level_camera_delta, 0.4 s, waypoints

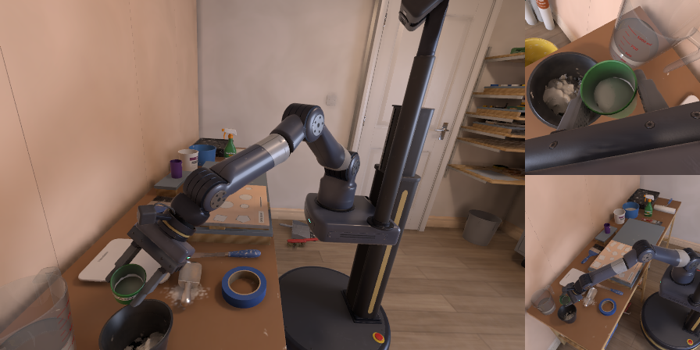R -221 352 341, -56 72 -42, -82 -43 37, 54. Base. Camera 484, 2 34 94, 100 -7 0

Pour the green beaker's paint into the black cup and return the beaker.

R497498499537486523496 B500500500
